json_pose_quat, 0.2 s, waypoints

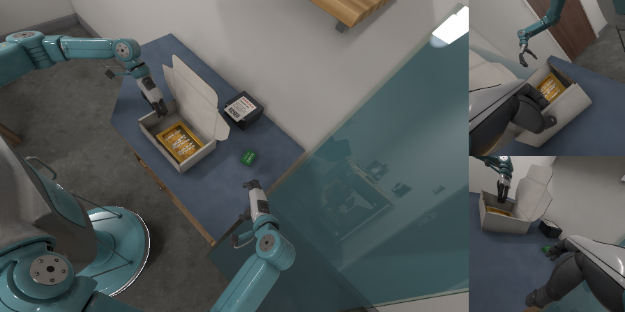R 536 -366 76, 4 31 -95, 78 58 22, 83, tips 15 -2 124, 21 95 125, 4 96 125. L 539 96 54, 1 -14 -99, -1 99 -14, 5, tips 15 -37 124, 21 -56 125, 4 -57 125. Base. Camera 314 -395 735, 42 22 -88, 70 -69 16
{"right": {"position": [0.536, -0.366, 0.076], "rotation": [0.049, -0.431, -0.888, -0.150], "gripper": 0.083, "thumb": [0.015, -0.002, 0.124], "index": [0.021, 0.095, 0.125], "middle": [0.004, 0.096, 0.125]}, "left": {"position": [0.539, 0.096, 0.054], "rotation": [0.003, -0.007, 0.997, -0.071], "gripper": 0.005, "thumb": [0.015, -0.037, 0.124], "index": [0.021, -0.056, 0.125], "middle": [0.004, -0.057, 0.125]}, "base": [0.000, 0.000, 0.000]}

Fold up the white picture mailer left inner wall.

{"right": {"position": [0.550, -0.356, 0.073], "rotation": [0.068, -0.405, -0.900, -0.148]}, "left": {"position": [0.539, 0.116, 0.054], "rotation": [0.002, -0.007, 0.997, -0.071], "gripper": 0.000, "thumb": [0.017, -0.051, 0.119], "index": [0.020, -0.047, 0.122], "middle": [0.004, -0.053, 0.123]}}
